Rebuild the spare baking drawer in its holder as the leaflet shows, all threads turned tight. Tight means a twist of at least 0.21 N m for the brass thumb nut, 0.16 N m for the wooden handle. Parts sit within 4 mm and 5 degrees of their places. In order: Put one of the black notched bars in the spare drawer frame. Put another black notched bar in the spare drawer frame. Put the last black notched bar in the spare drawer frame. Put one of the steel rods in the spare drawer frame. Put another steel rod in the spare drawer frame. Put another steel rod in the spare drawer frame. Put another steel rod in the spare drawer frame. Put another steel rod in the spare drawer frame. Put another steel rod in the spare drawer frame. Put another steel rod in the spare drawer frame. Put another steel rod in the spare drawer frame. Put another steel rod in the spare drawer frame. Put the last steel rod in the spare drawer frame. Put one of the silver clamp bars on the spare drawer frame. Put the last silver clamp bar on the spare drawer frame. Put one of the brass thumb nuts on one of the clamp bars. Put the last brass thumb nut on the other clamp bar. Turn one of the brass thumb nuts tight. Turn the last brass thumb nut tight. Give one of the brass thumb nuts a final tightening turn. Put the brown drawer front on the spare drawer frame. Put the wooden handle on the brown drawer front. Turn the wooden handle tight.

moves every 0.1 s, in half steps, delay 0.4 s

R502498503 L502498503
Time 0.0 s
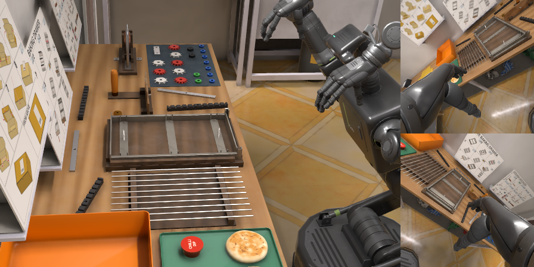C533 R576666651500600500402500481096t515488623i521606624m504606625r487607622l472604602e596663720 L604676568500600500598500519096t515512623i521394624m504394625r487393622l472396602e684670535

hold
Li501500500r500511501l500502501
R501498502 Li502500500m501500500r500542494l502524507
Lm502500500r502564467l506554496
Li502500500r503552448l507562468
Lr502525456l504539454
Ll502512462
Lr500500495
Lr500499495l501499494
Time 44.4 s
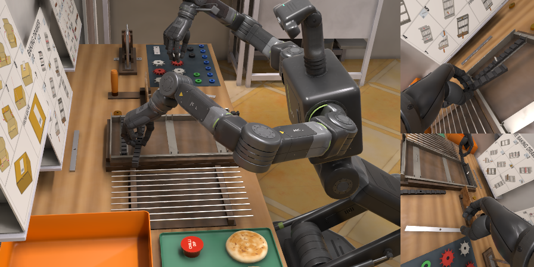C533 R494708696500600500445500416021t514529624i524564625m507565625r490541566l479539559e558701754 L471722582500600500600500499012t515467624i524440625m507440625r490458556l478458551e546681519

L550506565500492500500
L532520541502494499500
L518530519
L506524505
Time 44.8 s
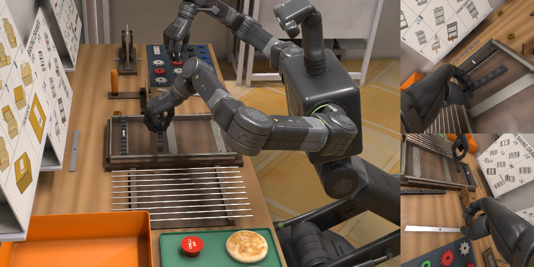C533 R494708696500600500445500416021t514529624i524564625m507565625r490541566l479539559e558701754 L485721601500600501600500507012t515467624i524440625m507440625r490458556l478458551e541676529

hold
hold
L504496499
hold
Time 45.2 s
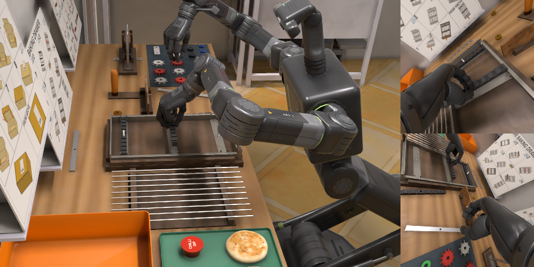C533 R494708696500600500445500416021t514529624i524564625m507565625r490541566l479539559e558701754 L492726611500600501599500512012t515467624i524440625m507440625r490458556l478458551e537676537

hold
hold
hold
L500496497
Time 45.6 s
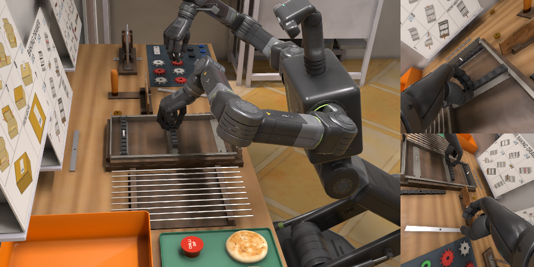C533 R494708696500600500445500416021t514529624i524564625m507565625r490541566l479539559e558701754 L492727612500600501599500512012t515467624i524440625m507440625r490458556l478458551e537676537

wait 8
L500498497
L500498497502500499500
L500502497
L500504497
L502508499
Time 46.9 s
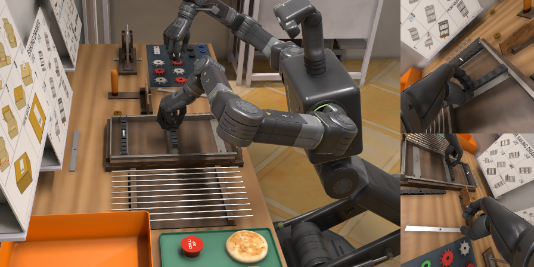C533 R494708696500600500445500416021t514529624i524564625m507565625r490541566l479539559e558701754 L492727612500600501599500512012t515467624i524440625m507440625r490458556l478458551e537676537

L502508499
L503508498
L503508498
L503508498e500498503
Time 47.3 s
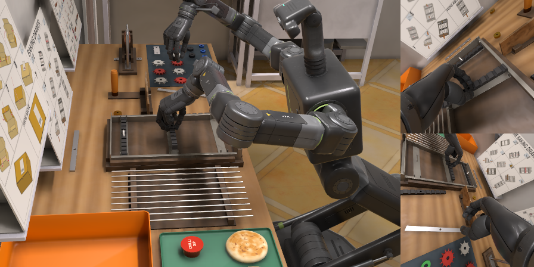C533 R494708696500600500445500416021t514529624i524564625m507565625r490541566l479539559e558701754 L491728611501600502599499512012t515467624i524440625m507440625r490458556l478458551e536677536

L502508499
L502508499
L502510499
L502508499t502489497m499505498r500499500
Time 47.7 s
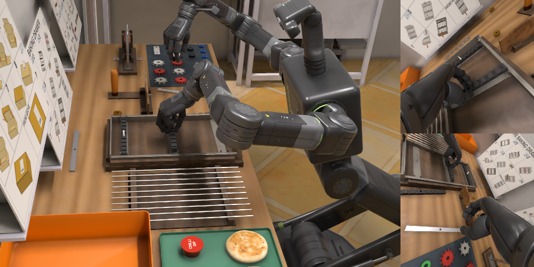C533 R494708696500600500445500416021t514529624i524564625m507565625r490541566l479539559e558701754 L491730611501600501599499512012t515467624i524440625m507440625r490458556l478458551e536678536

L502506499
L502508499
L502508499
L502508499
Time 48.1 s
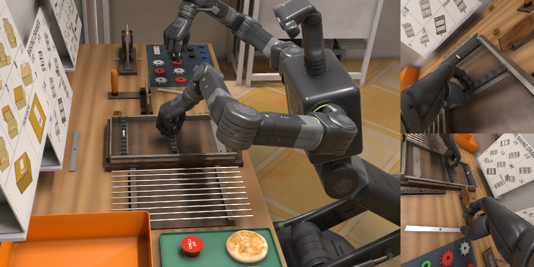C533 R494708696500600500445500416021t514529624i524564625m507565625r490541566l479539559e558701754 L491733611501600502599499512012t515467624i524440625m507440625r490458556l478458551e536679536

L502508499
L503506498
L502496499
L502496499
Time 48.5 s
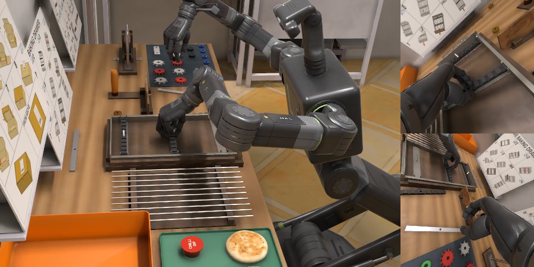C533 R494708696500600500445500416021t514529624i524564625m507565625r490541566l479539559e558701754 L491735611501600501599499512012t516467624i524440625m506440625r490457556l478458551e536680536

hold
hold
hold
hold
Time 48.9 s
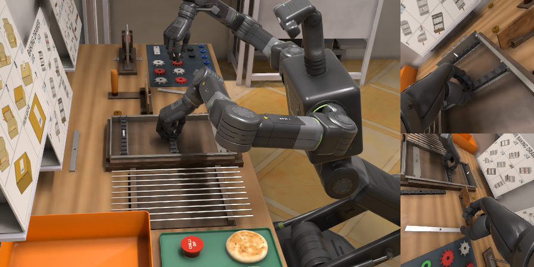C533 R494708696500600500445500416021t514529624i524564625m507565625r490541566l479539559e558701754 L491736612501600502599499512012t516467624i524440625m506440625r490457556l478458551e535680536

Lt501491498m500504499
L502498496t500496499i500502499m500501499
Lt500501500i500499500m500499500
Lt500501500
Lt500502500i500498500m500498500
Lt500502500i500497500m500497500
Lt500503500i500497500m500497500
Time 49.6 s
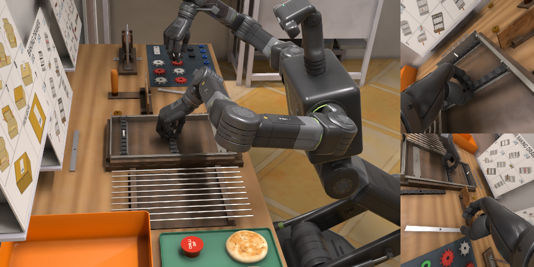C533 R494708696500600500445500416021t514529624i524564625m507565625r490541566l479539559e558701754 L491736611501600502599499512013t515468625i524440625m506440625r490457556l478458551e535680536

Li500497500r500501501l500501501
L503498500t500501500r500501502
Lm500499500r500502506l501502505
L502496499r500501504l501501504
L503476500500502500500i499500500r500501507l501501506
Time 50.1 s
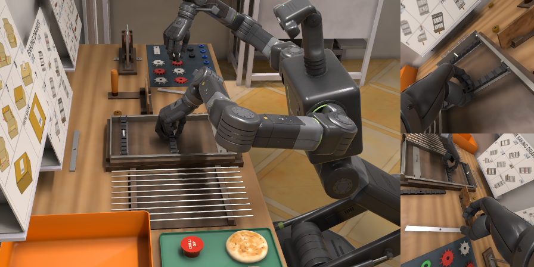C533 R494708696500600500445500416021t514529624i524564625m507565625r490541566l479539559e558701754 L491736611501600502599499512020t515471625i524436625m506436625r490457556l478458551e535680536

L505454504500506500500t500501500i499499500m500498500
L514456515499516498500r500501504l500501504
L520474525499526498500i500499500r500500502l500500502
L524490534498534497500
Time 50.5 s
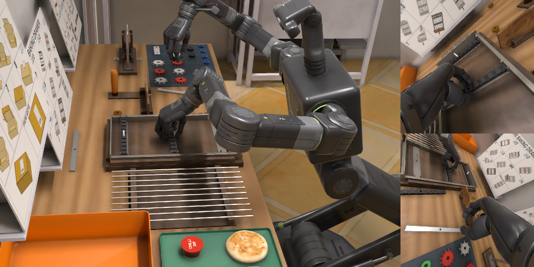C533 R494708696500600500445500416021t514529624i524564625m507565625r490541566l479539559e558701754 L491735611501600501599499512022t515472625i524435625m506435625r490459561l478460555e535680536

L526496540498538497500
L529498541498540497500e496498511
L529498541499540498500
L529496541499540498500
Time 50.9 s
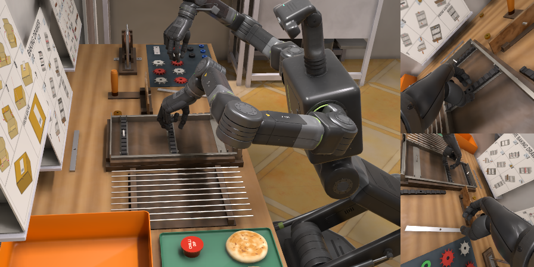C533 R494708696500600500445500416021t514529624i524564625m507565625r490541566l479539559e558701754 L494728615502600500600498498024t515473625i523434625m506434625r490460566l478461559e536678537

L529498541499538496500
L529498541499538496500
L529498541499540498500
L529496541499540498500
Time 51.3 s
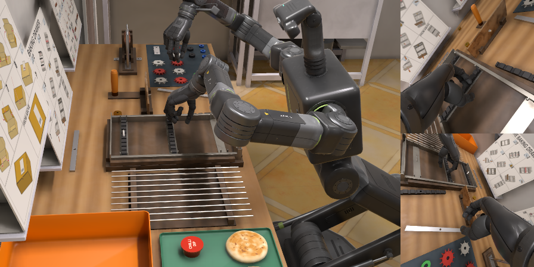C533 R494708696500600500445500416021t514529624i524564625m507565625r490541566l479539559e558701754 L499728624504600498595496470024t515473625i524434625m506433625r490459566l478461560e535677539

L529498541498538497500
L529498541498538497500
L529498541499540498500e491504530
L529498541499540498500e491506530
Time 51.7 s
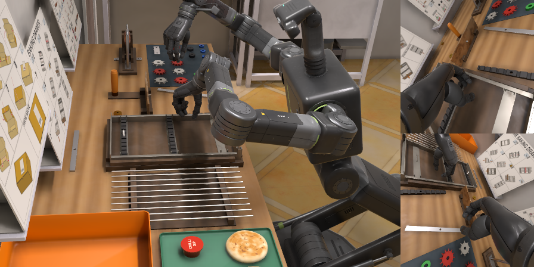C533 R494708696500600500445500416021t514529624i524564625m507565625r490541566l479539559e558701754 L505728633505600495583493444024t515473625i524434625m506433625r490459566l478461560e533680542

L529498541498540497500
L529498541499538496500
L529498541499538496500
L529498541499540498500
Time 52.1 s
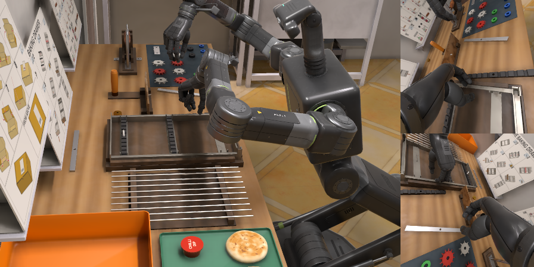C533 R494708696500600500445500416021t514529624i524564625m507565625r490541566l479539559e558701754 L511728642504600491563490423024t515473625i524434625m506433625r490459566l478461560e531681548

L528498539499538498500
L525498532499532498500
L520500522499522498500
L513510513500514500500
